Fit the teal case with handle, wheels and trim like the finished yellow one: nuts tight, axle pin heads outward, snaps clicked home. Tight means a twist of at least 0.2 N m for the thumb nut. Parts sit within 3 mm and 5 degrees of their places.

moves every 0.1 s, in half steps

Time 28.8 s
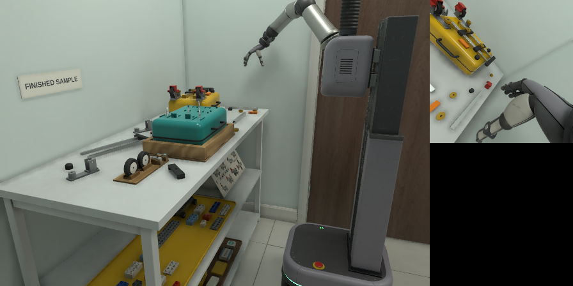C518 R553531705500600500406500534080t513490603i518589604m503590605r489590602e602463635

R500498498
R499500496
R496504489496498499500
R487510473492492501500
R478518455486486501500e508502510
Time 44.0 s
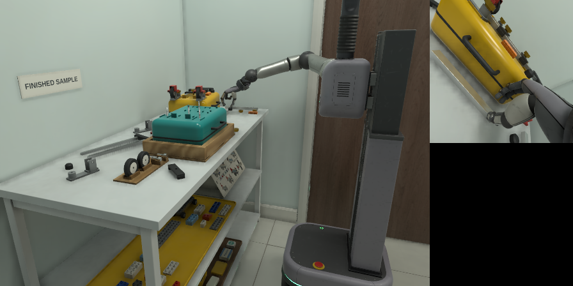C518 R515582677483598504405483526028t513519605i520559605m505560605r492534556e617524665

hold
hold
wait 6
R490514500
R481530503
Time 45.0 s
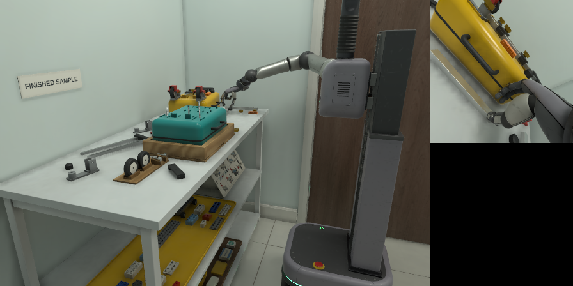C518 R515583677483598504405482526028t513519605i520559605m505560606r492534556e617524665

R477542502
R481544503502502498500t500506500i500496500m500495500
R487542502i500495500m500494500
R494536501t500506500i500495500m500494500
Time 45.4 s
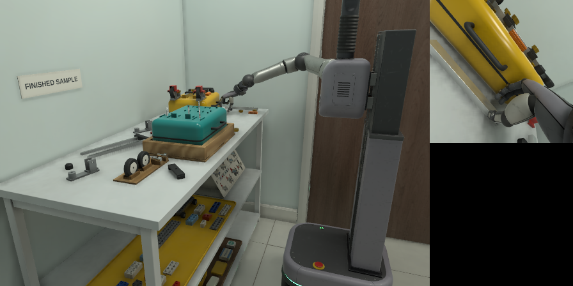C518 R512590678483598505405483527021t513523605i520556605m505556606r492534556e611526664

R496526497500500500500t500501500i500495500m500494500
Ri500495500m500494500
Ri500495500m500494500
R502502498i500494500m500500499
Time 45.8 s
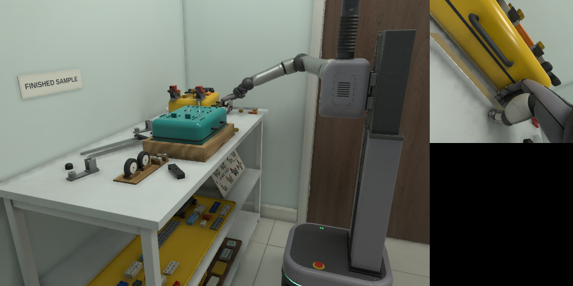C518 R511593678483598505405483527014t513524605i520551606m505550606r492534556e610527663

Rt500502500i500497500m500498499
Rt501508498i499497499m500495498r500500499
Rt501514496i499495497m500492497r500500497
Rt502518494i498492497m499490496
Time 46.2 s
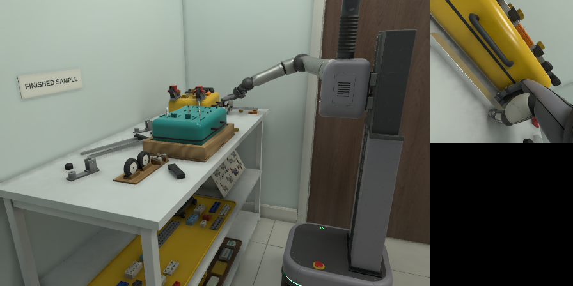C518 R511593678483598505405483527012t513524605i520549606m505549606r492534555e610527663

R509500496m499491496r500500498
R526500490500502500500i498492497r500500498
R546500484500504500500m500490496r500500498
R559500478500504500500r500500498
